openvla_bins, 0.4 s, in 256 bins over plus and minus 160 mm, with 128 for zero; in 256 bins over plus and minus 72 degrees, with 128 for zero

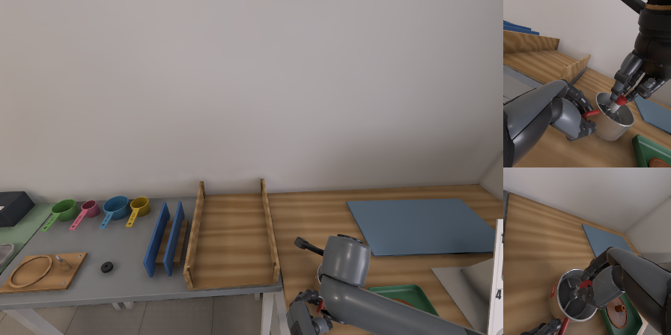R 222 263 593, 0 81 59, 66 -44 60, 15, tips 19 30 123, 25 60 125, 6 63 124, -14 43 57. L 174 339 567, 71 11 70, 58 47 -66, 18, tips 17 -30 123, 25 -64 125, 6 -64 124, -13 -40 67. Base. Camera 651, 0 -81 -59

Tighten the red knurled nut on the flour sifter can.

128 129 128 128 116 119 54 127 110 134 129 138 131 128 139 132 128 128 128 128 128 128 128 128 128 48 128 128 128 128 128 128 128 128 128 128 128 128 128 128 128
